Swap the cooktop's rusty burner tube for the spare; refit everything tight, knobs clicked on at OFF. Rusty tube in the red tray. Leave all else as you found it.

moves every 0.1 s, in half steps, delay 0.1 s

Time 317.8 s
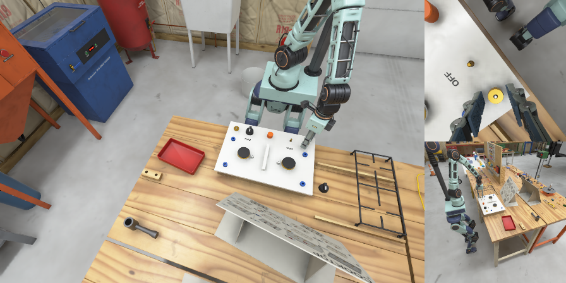C556 R594693377500600500564500577041e592557435

hold
R500500500
hold
hold
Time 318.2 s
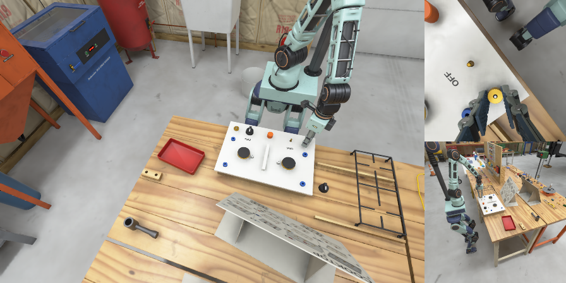C556 R594693377500600501564500577024e592557435

hold
hold
hold
R500500500500452500500
R500500500500402500500
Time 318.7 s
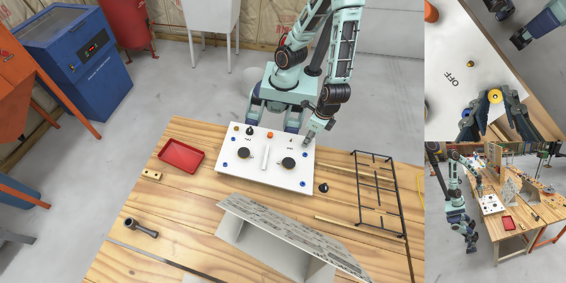C556 R594693377500600501560500580023e592557435

R500500500500386498500
R500500500500388498500
R500500500500386498500
R500500500500384498500
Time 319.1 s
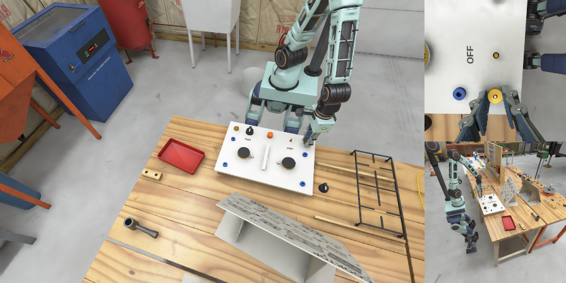C556 R594693377500600500490500600023e589557435

R500500500500386500500
R500500500500386500500
R500500500502386500500
R500500500502384500500
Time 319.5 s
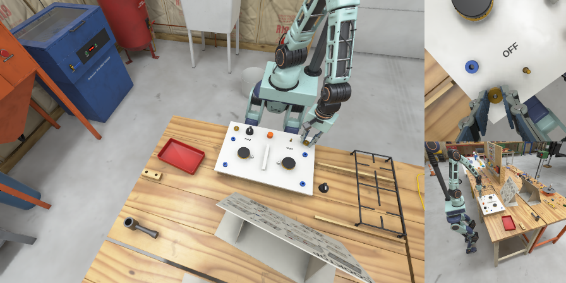C556 R594693377499600499417500556023e586557435

R498500500502384498500
R498500500502386498500
R498500500500384500500
R498500500500386500500
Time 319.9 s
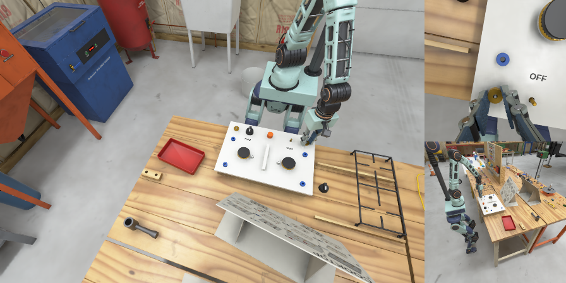C556 R594693377500600500408500462023e583557434

R498500500500388498500
R498500500500386498500
R498500500502386500500
R498500500502386500500
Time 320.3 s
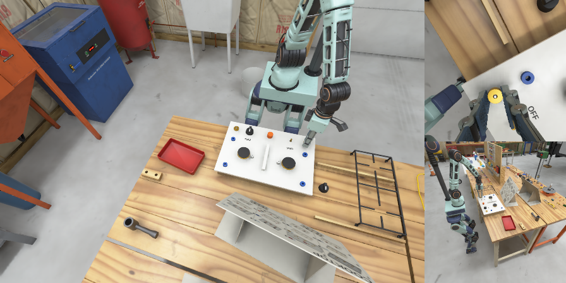C556 R594693377500600499459499409023e581557434

R498500500502386500500
R498500500500386500500
R498500500502386500500
R498500500502386500500
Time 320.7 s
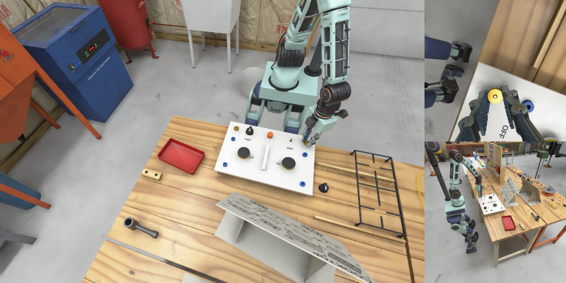C556 R594693377500600499544499410023e578557433

R498500500502386498500e492502497
R498500500502394498500
R498500500500436500500
R498500500500478500515
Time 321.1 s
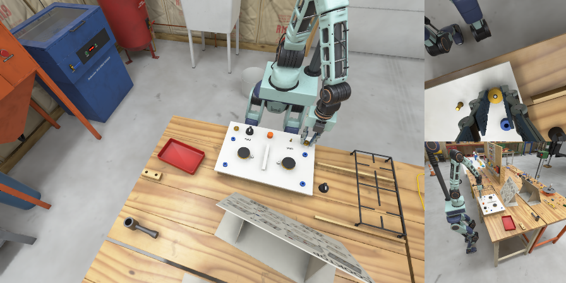C556 R594693377501600500596500473023e576557433

hold
hold
hold
R502502500500508500500
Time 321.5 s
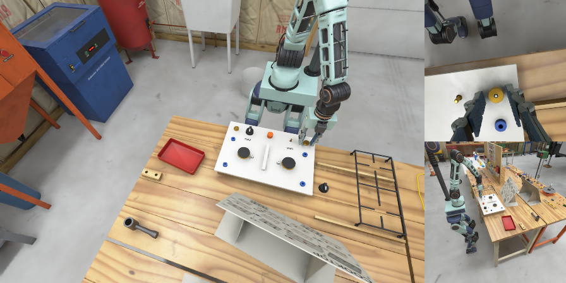C556 R594693377501600501598500483038e576557433

R500502500500546500500
R500500500498588502500
R500498500498608502500
R502500500500612500500
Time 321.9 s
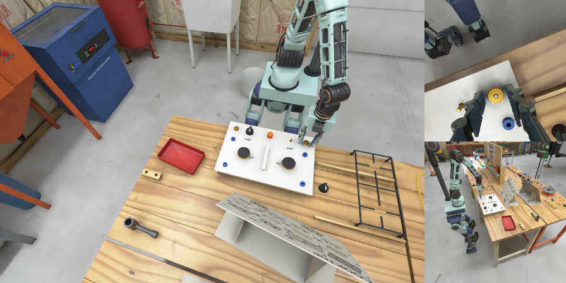C556 R594693377500600500587500451038e577557433

R500500500500610500500
R500500500500610502500
R500500500500610502500
R500500500500612500500
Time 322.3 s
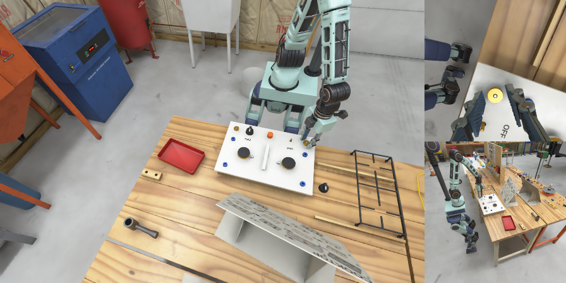C556 R594693377500600500521500402038e580557434

R500498500500612500500
R500498500500612502500
R500500498500610502500
R500500500500612500500
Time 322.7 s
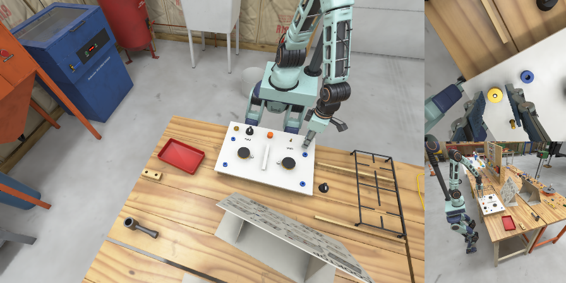C556 R594693377500600500440500420038e582557434

R500500500500610500500
R500500500500610502500
R500500500500608502500
R502500500498612500500
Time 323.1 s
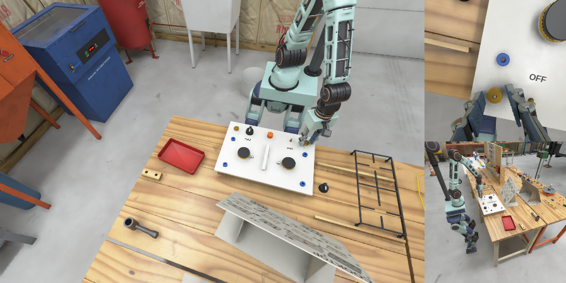C556 R594693377500600500400500491038e584557434

R502500500498612500500
R500500500500610500500
R500500500500610500500
R500500500500612502500
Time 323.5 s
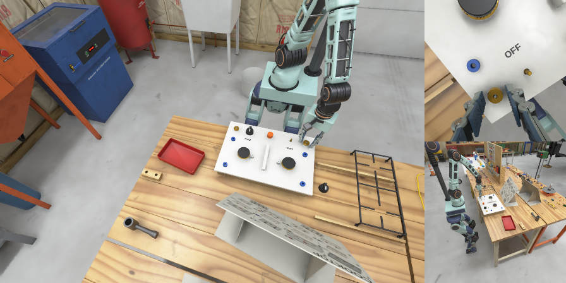C556 R594693377500600500428500569038e586557435

R500500502500612502500
R500500500500610500500
R500500500500610500500e518502502
R500500500500610500500
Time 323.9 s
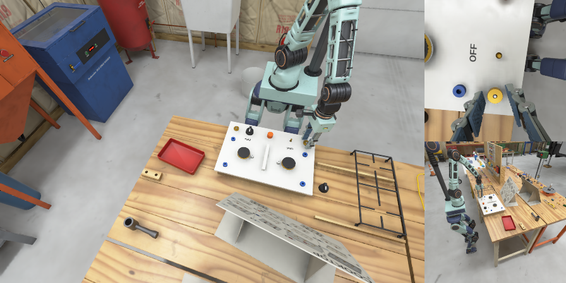C556 R594693377500600500504500600038e589557435

R500500500500612502500
R498500500500604502474
R500500500500564500500
hold
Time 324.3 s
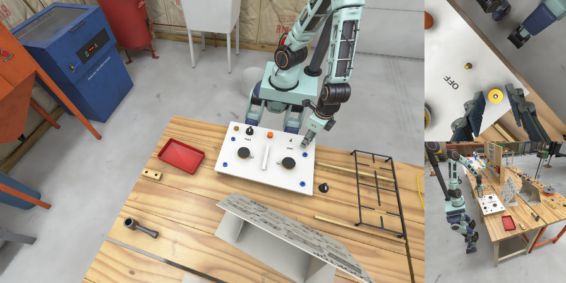C556 R594693377500600500576500565037e592557435

hold
hold
hold
hold
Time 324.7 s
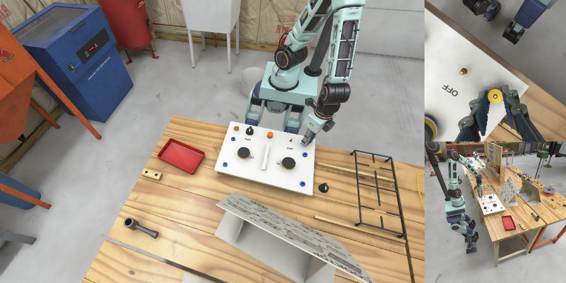C556 R594693377500600501582499558023e593557435

hold
R500500500500454500500
R500500500500406500500
R500500500500388500500
R500500500500392500500
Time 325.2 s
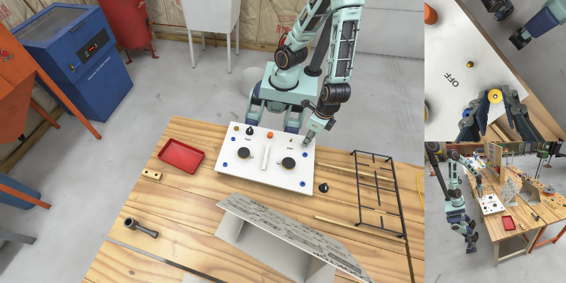C556 R594693377500600501557500582023e591557435

R500500500500392498500
R500500500500388498500
R500500500500388498500
R500500500500388498500
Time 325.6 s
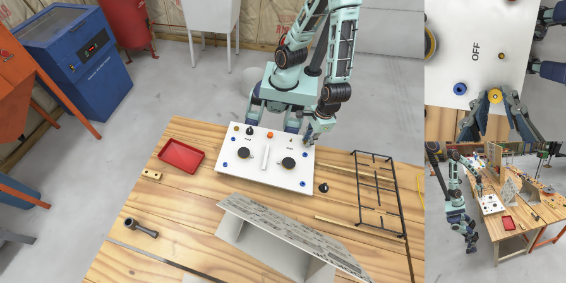C556 R594693377500600500477500597023e589557435

R500500500500390498500
R500500500500390500500
R500500500500388500500
R500500500502388500500
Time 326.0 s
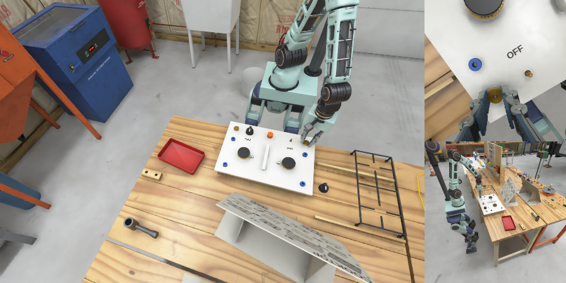C556 R594693377500600500412500548023e586557435

R500500500502388500500
R500500500502388498500
R500500500500390498500
R500500500500388498500
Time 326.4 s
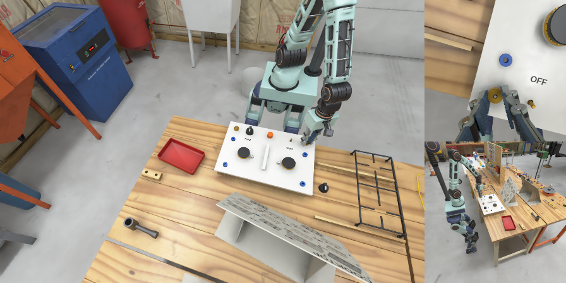C556 R594692377500600500406499466023e584557434

R500500500500388498500
R498500500502390500500
R498500500502388500500
R498500500502388498500
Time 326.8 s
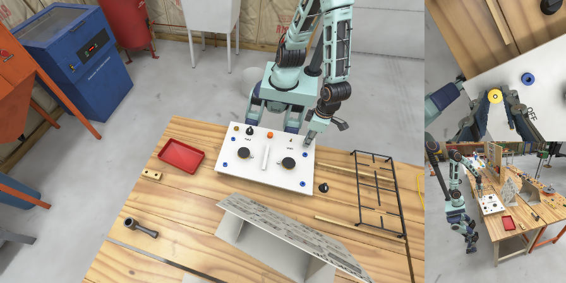C556 R594692377500600499463499407023e581557434

R498500500502390498500
R498500500500388500500
R498500500500388500500
R498500500500388500500
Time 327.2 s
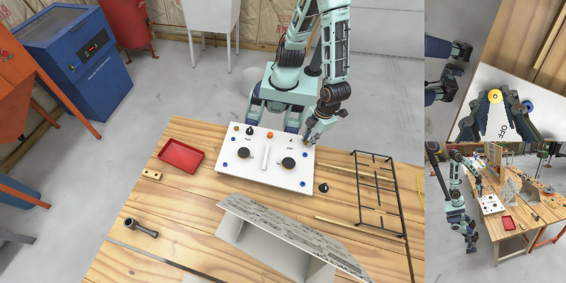C556 R594692377501600500546500411023e578557434

R498502500500390500500
R498502500502398500500
R498502500502436500500
R498502500500478500515
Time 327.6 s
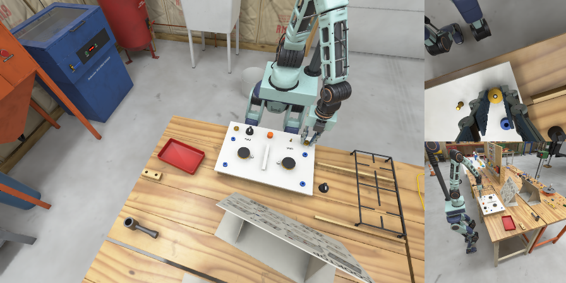C556 R594692377500600500596500473023e576557433

R498502500500498500500
R500500500
hold
R502500500500508500500
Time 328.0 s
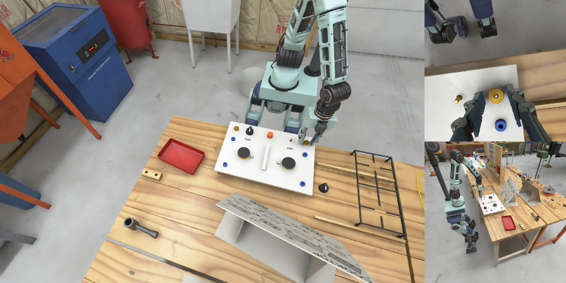C556 R594692377500600500598500483038e575557433

R500500500500546500500
R500500500500588500500
R500500500500608500500
R500500500500612502500
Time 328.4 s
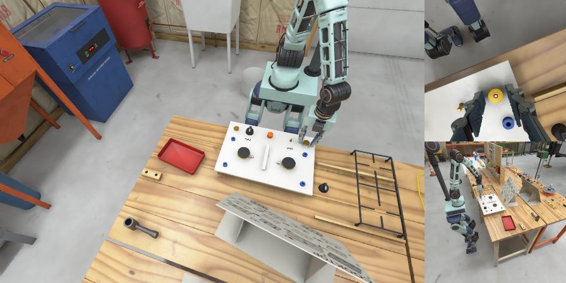C556 R594692377500600500587500450038e576557433

R500500500500612502500
R500500498498612502500
R500500500498612500500
R500500500500610500500
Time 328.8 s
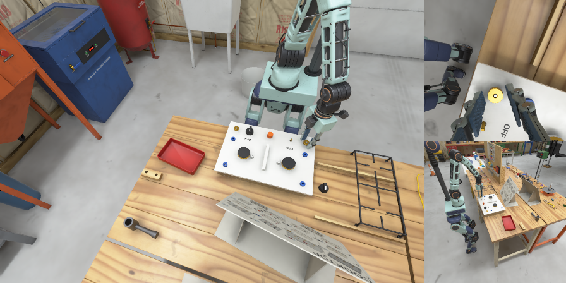C556 R594693377500600500520500402038e579557434

R500500500500610500500
R500500500500610502500
R500498500500610502500
R500498500500612500500e518500502
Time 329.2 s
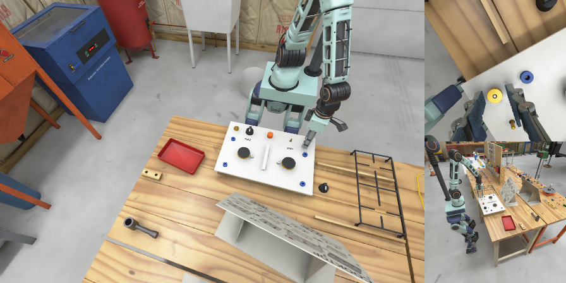C556 R594693377500600499440499420038e581557434

R500500500500612500500
R502500500500610500500
R500500500500612502500
R500500500500610502500
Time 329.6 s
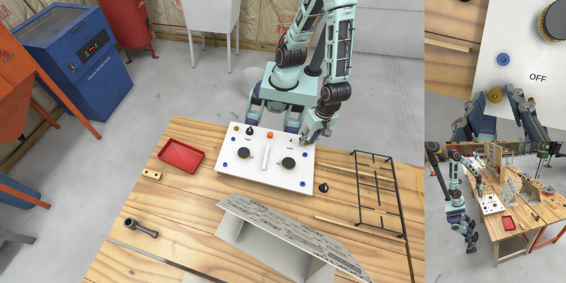C556 R594692377500600500400500492038e585556435

R500500500500612500500
R500500500500610500500
R500500500500610500500
R500500500500612502500
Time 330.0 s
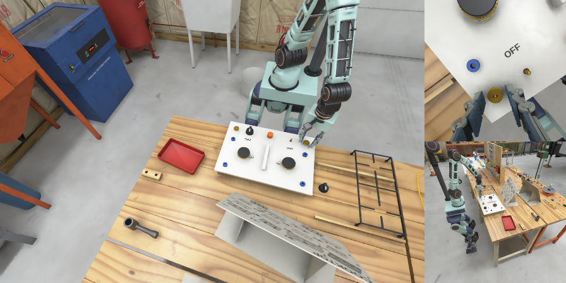C556 R594692377500600500428500569038e587557435

R500500500500610502500
R500500500498610502500
R500500500498610500500
R502500500500610500500
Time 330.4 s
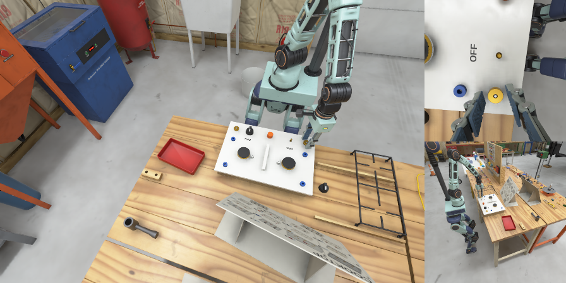C556 R594692377499600500505500600038e589557435

R500500500500610500500
R500500500500602502474
R500500500500562502500
R500500500500524500500
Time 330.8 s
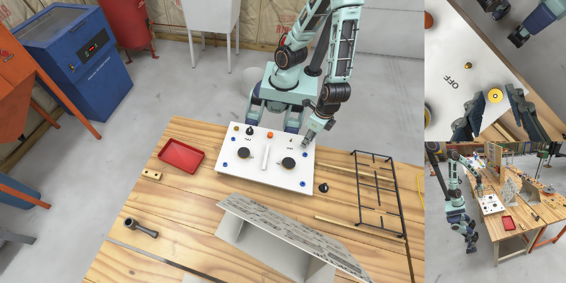C556 R594692377500600500576500565037e592557436

R500502500
hold
hold
hold
